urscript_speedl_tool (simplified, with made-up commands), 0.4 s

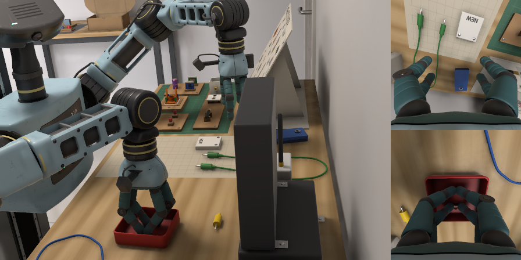R -131 495 754, -2 99 -10, -97 1 25, 0, tips 19 -6 130, 19 7 131, -19 11 131, -19 -11 131. L 61 404 1092, 0 100 0, -6 0 100, 85, tips 19 50 131, 19 -51 131, -19 -50 131, -19 50 131. Base. Camera 517, -3 39 92, 100 9 0

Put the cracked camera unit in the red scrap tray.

right: speedl(in_tool([0.000, 0.000, 0.000, 0.00, 0.00, 0.00]), a=5)
right: rq_move(217)
right: set_thumb([0.000, -0.034, 0.005])
right: set_index([0.000, 0.036, 0.005])
right: set_middle([0.000, 0.033, 0.005])
right: set_ring([0.000, -0.031, 0.005])
left: speedl(in_tool([0.000, 0.000, 0.000, 0.00, 0.00, 0.00]), a=5)
left: rq_move(61)
left: set_thumb([0.000, 0.000, 0.000])
left: set_index([0.000, 0.000, 0.000])
left: set_middle([0.000, 0.000, 0.000])
left: set_ring([0.000, 0.000, 0.000])
set_base([0.000, 0.000, 0.000])
